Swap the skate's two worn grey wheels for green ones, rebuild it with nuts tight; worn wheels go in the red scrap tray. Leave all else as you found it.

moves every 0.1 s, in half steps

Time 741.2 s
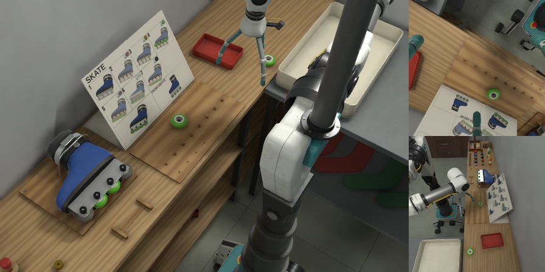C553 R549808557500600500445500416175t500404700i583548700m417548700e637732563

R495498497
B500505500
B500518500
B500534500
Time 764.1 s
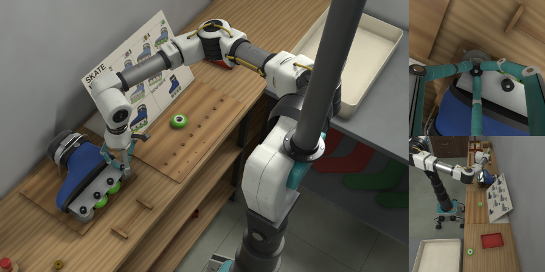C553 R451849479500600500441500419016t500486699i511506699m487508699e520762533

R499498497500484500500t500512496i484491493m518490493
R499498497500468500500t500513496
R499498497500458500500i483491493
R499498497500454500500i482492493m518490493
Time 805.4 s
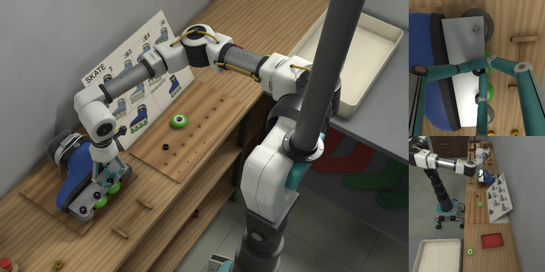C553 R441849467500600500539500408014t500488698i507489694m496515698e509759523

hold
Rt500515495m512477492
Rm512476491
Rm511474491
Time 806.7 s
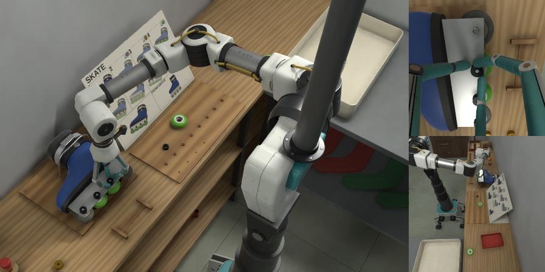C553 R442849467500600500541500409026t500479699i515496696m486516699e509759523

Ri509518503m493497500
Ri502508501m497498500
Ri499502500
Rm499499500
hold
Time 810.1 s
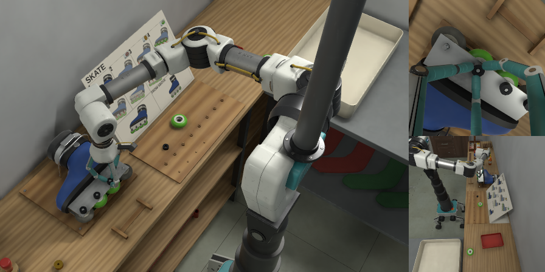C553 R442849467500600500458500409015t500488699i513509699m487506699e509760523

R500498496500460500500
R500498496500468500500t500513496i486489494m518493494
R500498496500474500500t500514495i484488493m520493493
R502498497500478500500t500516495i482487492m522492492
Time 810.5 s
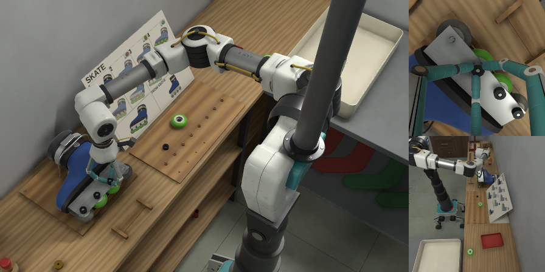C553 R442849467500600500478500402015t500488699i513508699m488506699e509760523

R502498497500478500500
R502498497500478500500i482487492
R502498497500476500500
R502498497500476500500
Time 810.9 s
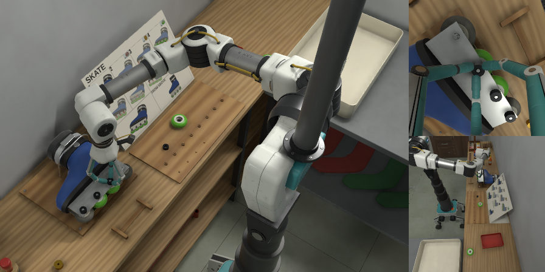C553 R442849467500600500492500400015t500488699i513508699m488506699e509760523

R502498497500476500500
R502500497500478500500
R502500497501478498500
R502498497501478498500i482486491m522493491
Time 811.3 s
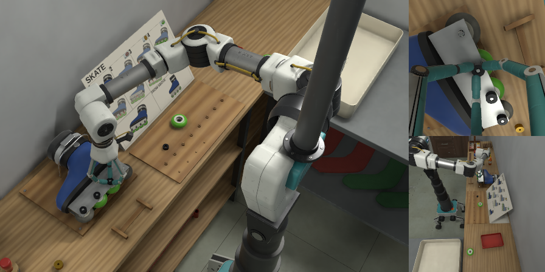C553 R442849467500600500506500400015t500488699i513508699m488506699e509759523

R502498497500476500500
R502498497500476500500
R504498498500478500500
R504500498500478500500
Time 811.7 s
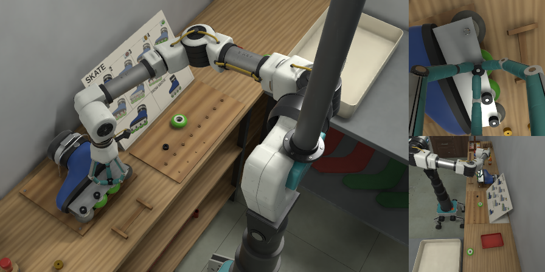C553 R441849467500600500520500402015t500488699i514508699m488506699e509759523

R504500498500478500500
R504498498500476500500
R504498498501476498500
R504498498501476498500
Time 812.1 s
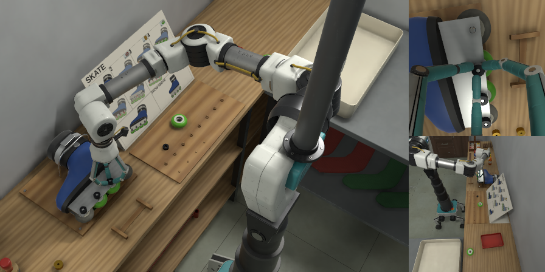C553 R441849467500600500533500406015t500488699i514508699m488506699e509759523

R504500498500478500500
R504500498500478500500
R504498498500478500500
R504498498501478498500
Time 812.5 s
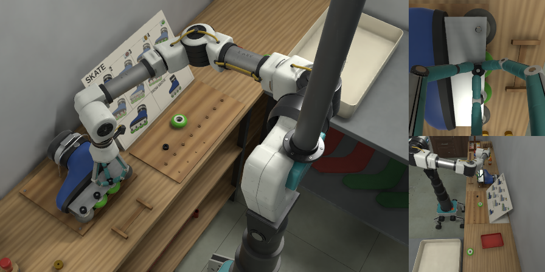C553 R441849467500600500546500411015t500488699i514508699m488506699e509759523

hold
R504500498500492500500
hold
hold
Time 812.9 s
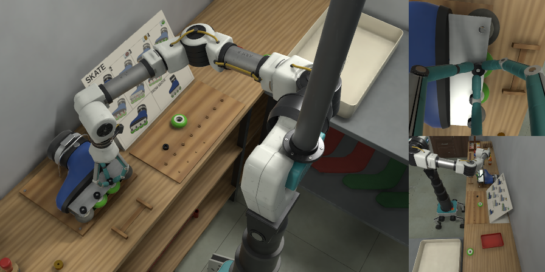C553 R441849467500600500552500414015t500488699i514508699m488506699e509758523

hold
R504496498501454498500t500514495i484487493m520495493
R504494498503410499500t500513495i485488493m519495493
R504494498503374499500t500512496i486488494m518496494
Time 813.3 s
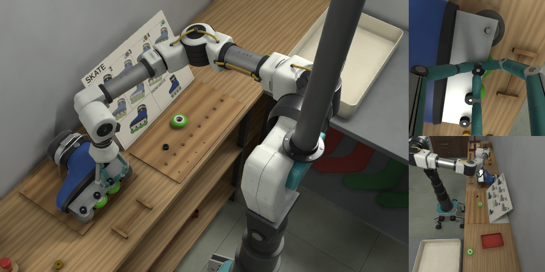C553 R441849467500600500569500428015t500488699i514507699m488507699e509758523

R505496499500366500500i486489494m517496494
R504496500500362500500t500511496i486490494
R504496500500362500500m516496494
R503496502502362501500t500511497i487491495m515496495
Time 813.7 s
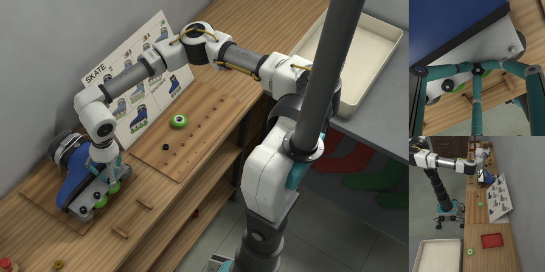C553 R441849466500600499600500501016t500487699i514507699m488507699e508757523

R503496502503362499500
R503496502503362499500
R501496503503362499500
R501496503500362500500
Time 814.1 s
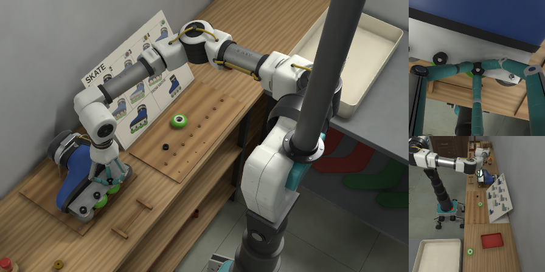C553 R442849466500600500567500574016t500487699i514507699m488507699e508755523

R501496503500362500500
R500496504500364500500
R498496503502364501500
R499496502502362501500i486492494m514496495
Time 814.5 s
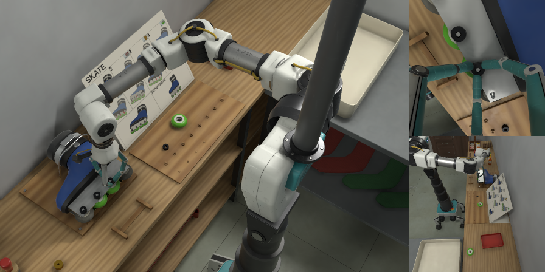C553 R442849466500600500491500600016t500487700i514507699m489507699e508754523

R499496502502362501500
R497496501500362500500
R497496501500362500500
R497496501500362500500
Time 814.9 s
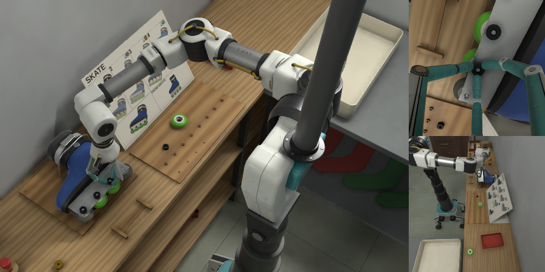C553 R442849467500600500421500561016t500487699i514507699m488507699e508753523

R498496499502362501500t500508497i490493496m510496497
R497496498502362501500t500503499i496498499m503499499
R497496498502378501500t500499500i501500500m499500500
R499496497500458500500t500499500i501500500m499501500
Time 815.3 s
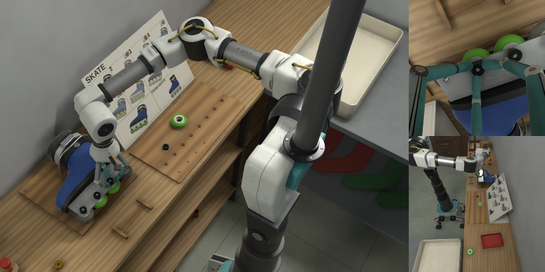C553 R442849467500600500401500485018t500486700i515508699m487506699e507752523

R499496497500550500500t500499500i502501500m499502500e498498499
R501498498500618500500t500498500i502501500m499502500
R499498497500642500500t500497500i503502500m498502500
R502498497500648500500i501501500
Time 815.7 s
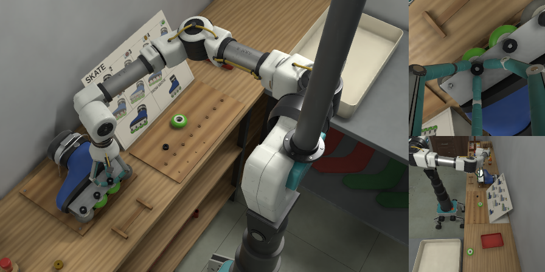C553 R442848467500600500405500530024t500483700i518509699m485509699e507752523

R501498498500648500500t500497500i499500500
R501498498500648500500m499500500
R499498497500648500500i499500500m499500500
R500500496500648500500
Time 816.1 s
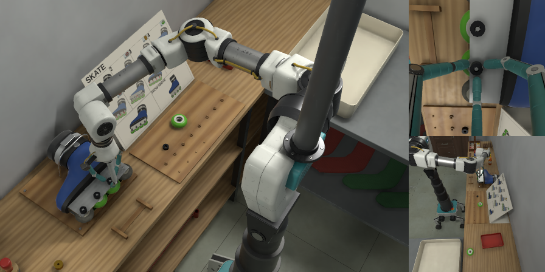C553 R442848467500600500464500593026t500480700i517509699m484509699e507754523

R502500497502648501500
R502498497502648501500e502502501
R501496498500650500500
R501496498500650500500
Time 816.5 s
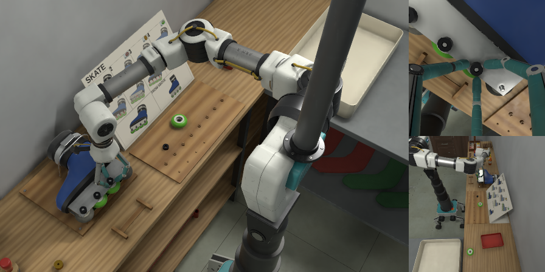C553 R442848467500600500550500587026t500480700i517510699m483510699e508754523

R501498498500650500500
R501498498500648500500
R501500498500648500500
R499500497500648500500
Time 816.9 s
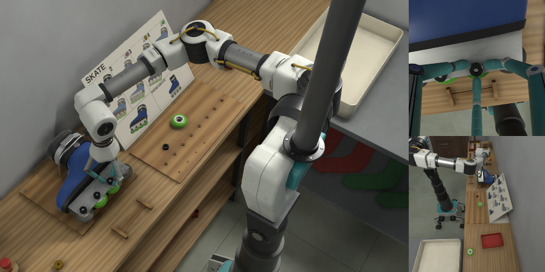C553 R442848467500600500599500516026t500480700i517510699m483510699e508756523

R499498497500648500500
R499498497500648500500
R501498498501648498500e502502501
R502498497501648498500
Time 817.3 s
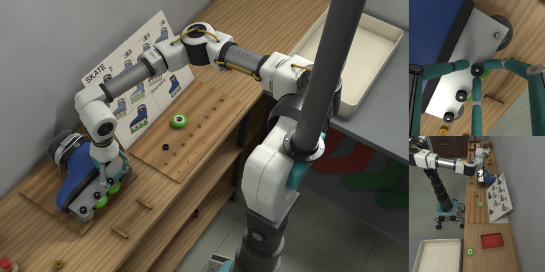C553 R442849467500600500574500433026t500480700i517510699m483510699e509758523

R502498497500648500500
R500498496500648500500
R501498498500650500500t500504499i498499500m502499500
R501498498500650500500t500506499i496498500m504498500
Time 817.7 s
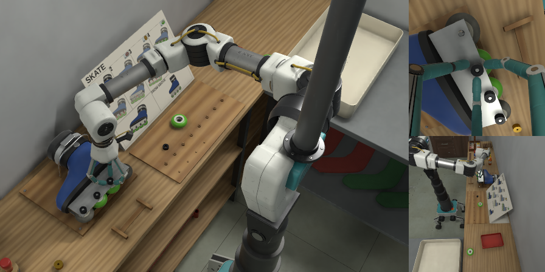C553 R442848467500600500495500400025t500481700i516509699m484509699e509759523

R501498498500640500500t500505500m504498500
R499498497500598500500t500504500i501500500m504497500
R501498498500552500500t500504500i501500500m500499500
Rt500503499i495497498m504498498
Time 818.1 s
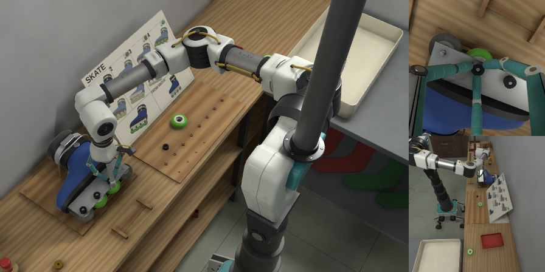C553 R442848467500600500435500424019t500486700i516509700m487508700e510761523

Rt500506497i489494496m510495496
Rt500510496i485492495m515492494
R500498496t500506498i490495497m510495497
Rm509496497
R501498494
hold
R501498494
Rt500508497i489494496m511495496
Rt500509497i488493496m513494496
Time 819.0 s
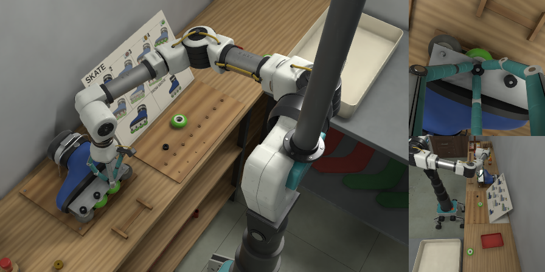C553 R442849467500600500434500425016t500487699i514507699m488506699e510761523

Rt500510497i487493496m514494495
hold
R501498494500472500500
R501498494501426498500i487493495
R501498494501382498500
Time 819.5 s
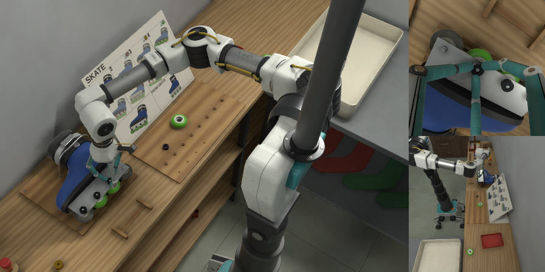C553 R442849467500600500454500411016t500487699i513508699m487505699e509760523

R501498494500360500500i489491495m515496495
R501498494500352500500
R502496497500350500500m515498495
R502498497500350500500
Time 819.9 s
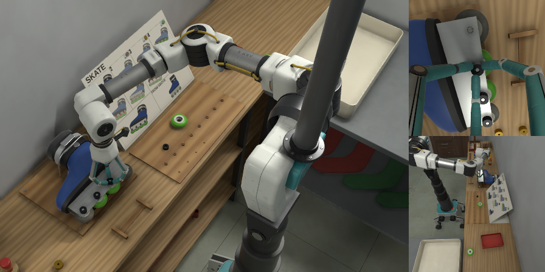C553 R442848467500600500539500408016t500486699i513507699m487506699e509759523

R502498497500350500500
R503498495500350500500
R504496498502350501500
R504498498502350501500
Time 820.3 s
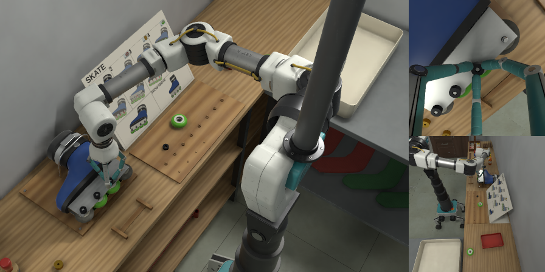C553 R442848466500600500596500472016t500486699i514507699m488506699e508757523

R503498499503350499500
R503498499501350498500
R503498499501350498500
R503498499500350500500
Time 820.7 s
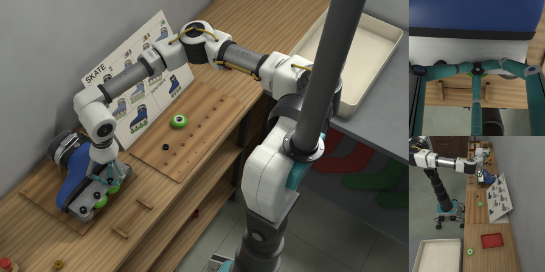C553 R442848466500600500582500558016t500487699i514507699m488506699e508755523

R502498501500350500500
R502498501500352500500
R500496500500352500500i488491496
R500496500500352500500
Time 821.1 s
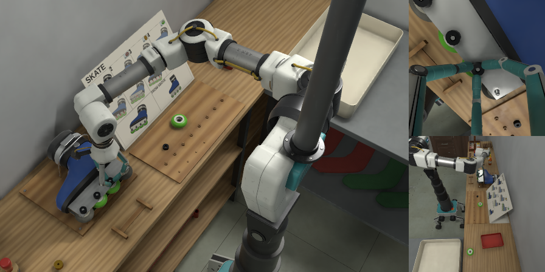C553 R442848466500600500506500600016t500487699i514507699m488506699e508754523

R498496499500350500500
R498498499500350500500
R498498499500352500500
R499498497500352500500e495488497
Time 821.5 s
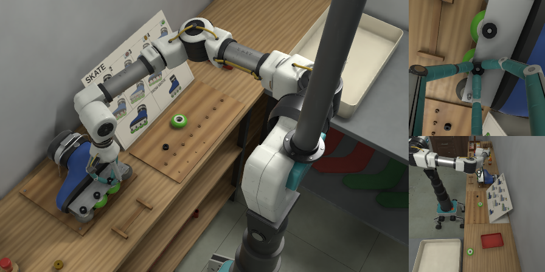C553 R442848467500600500426500568016t500487699i515507699m488507699e507753523

R498498496500352500500
R498498496500350500500t500505498i493495497m507498498
R499498495500352500500t500499500i500500501m500499500
R499498495500404500500i501500500m499501500
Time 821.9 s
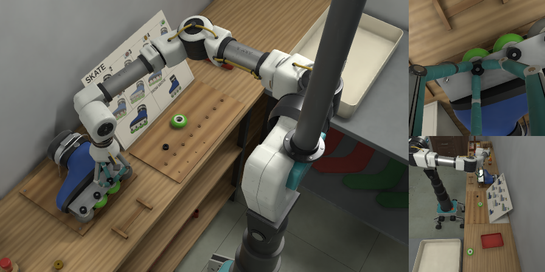C553 R442848467500600500401500486018t500485699i515508700m486506699e507751523

R500498496500500500500t500499500i502501500m499502500
R500498496500586500500t500498500i502501500m500502500
R500498496500632500500t500498500i503501500m499502500
R501498498500646500500t500498500i501501500
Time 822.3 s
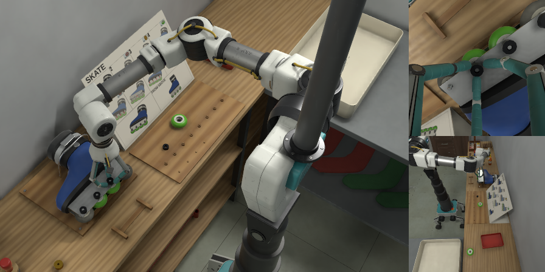C553 R442848467500600500405500530023t500483699i518508700m485508699e507752522

R501498498500648500500
R501498498500648500500t500499500
R502498497502648501500t500499500m499501500
R499498497502648501500t500499500i500501500
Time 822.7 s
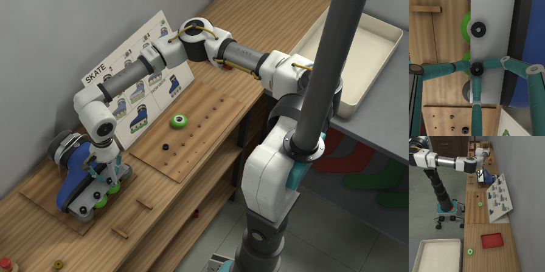C553 R442848467500600500463500593025t500481699i518509700m484509699e507753523

R501498498500650500500t500499500m499501500
R501498498500650500500
R501498498500648500500e500502500
R499498497502648501500
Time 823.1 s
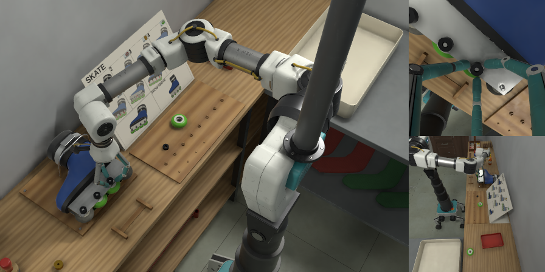C553 R442848467500600500550500587027t500481699i517510700m483510700e508754523

R500498496502648501500
R502498497500648500500
R502498497500648500500
R501498498500648500500
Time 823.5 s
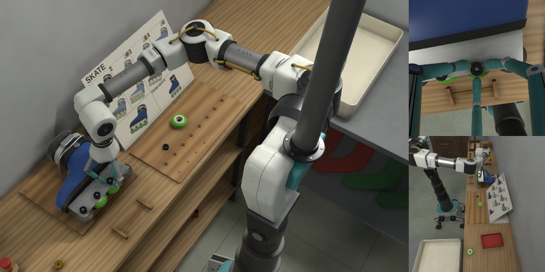C553 R442848467500600500599500516027t500481699i517510700m483510700e508755523

R501498498500650500500
R499498497500650500500
R499498497500648500500
R501498498500648500500
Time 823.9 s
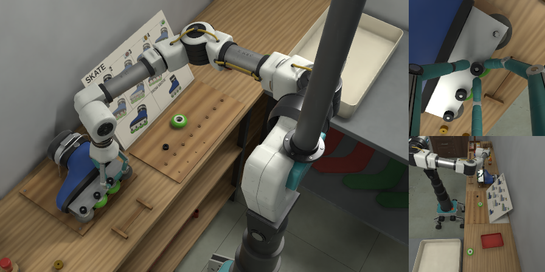C553 R442848467500600500574500433027t500481699i517510700m483510700e508757523

R501498498500648500500
R501498498500648500500
R500498496500648500500
R500498496501648498500t500504500i495498500m504497500e501508498
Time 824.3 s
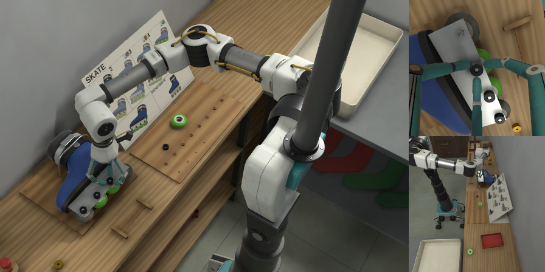C553 R442848467500600500495500400026t500481699i517510700m483510700e509759523

R499498497501650498500
R501498498500622500500t500504500i495497500m504497500
R501498498500574500500t500504500i495497500m501500500
R502498497500530500500t500501500i497498499m503498499
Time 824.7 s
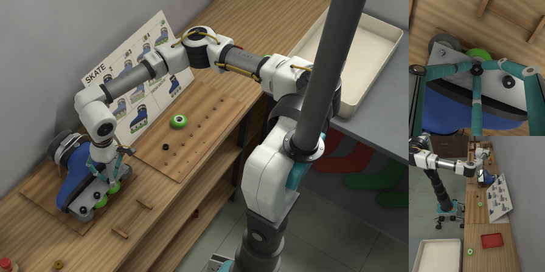C553 R442848467500600500435500424019t500485700i513508700m486508700e509761523

R502498497500508500500t500505498i492496497m509495497
Rt500507497i489494495m512493495
Ri490495496m511494496
Ri490495496
R502498497500474500500i489495496m511494496
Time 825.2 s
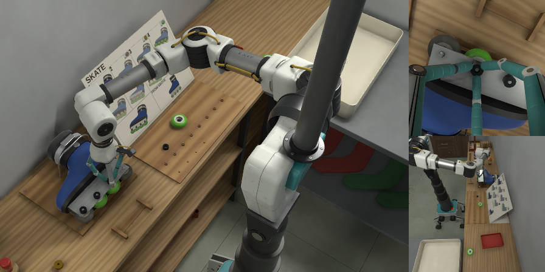C553 R442848467500600500434500425017t500485699i512507700m487507699e509761523

R500498496500426500500
R499498497500382500500t500507498m512494496
R499498497502360501500i490493496
R501498498502354501500t500508497i489493495m514495495
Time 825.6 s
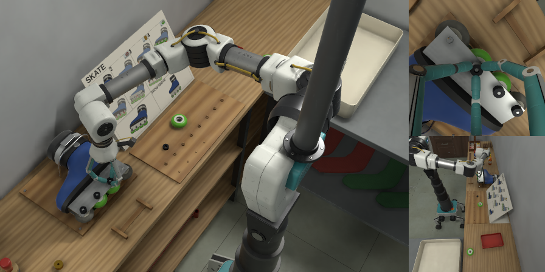C553 R442848467500600500485500401017t500485699i512508699m486506699e509759523

R501498498502352501500t500509497i487492495m515494495
R501498498500350500500m516494494
R499498497501350498500
R500498496501352498500m516495494
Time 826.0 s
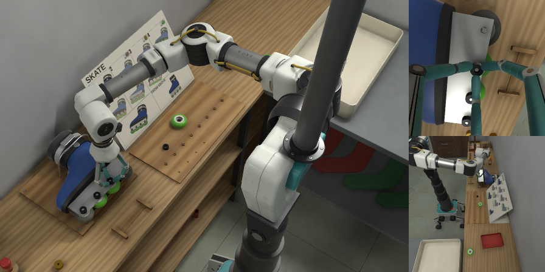C553 R442848467500600500567500426016t500486698i512508699m486506699e509758523

R500496496502352501500
R502496497500352500500
R501496498500350500500
R501498498500352500500
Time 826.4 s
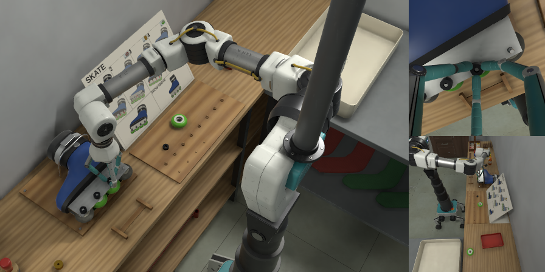C553 R442848467500600500600500506016t500485698i512507699m487507699e508756523

R501498498500352500500
R502498497500352500500
R501498498500350500500e497486501
R501498498500350500500
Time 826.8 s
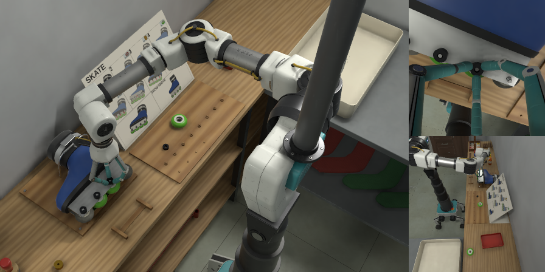C553 R442848467500600500558500581016t500486698i512507699m487507699e508754523

R501496498500352500500
R502498497500352500500
R499498497500352500500i486491494m515495495
R499498497500350500500
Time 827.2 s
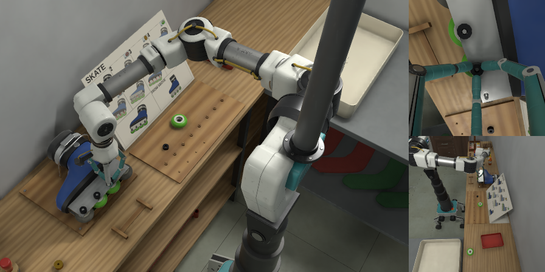C553 R442848467500600500473500596016t500486698i512507699m487507699e507753523

R499498497500352500500
R502498497500352500500
R502496497500352500500
R502496497500350500500t500504499i493496498m508498498
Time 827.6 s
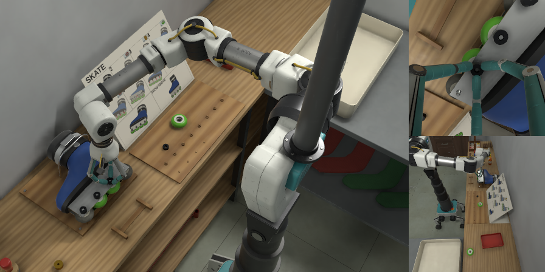C553 R442848467500600500408500540016t500486698i512507699m487507699e507752523

R500498496500350500500t500499500i500499500m500499500
R500498496500404500500i501500500m499500500
R499498497500500500500t500498500i502500500m499501500
R501498498500586500500t500498500i502501500
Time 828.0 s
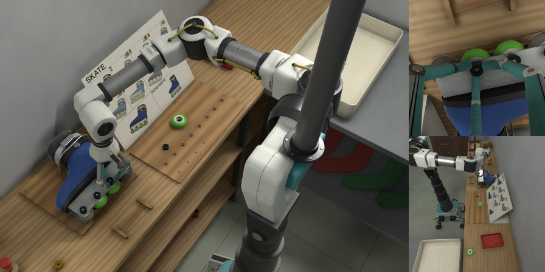C553 R442848467500600500402500482020t500484699i514508700m484507700e507752523

R501498498500632500500t500498500m499501500
R501498498500646500500
R501498498500648500500i502501499m498501499e500498500
R501498498500650500500t500499501i502501500m499501500
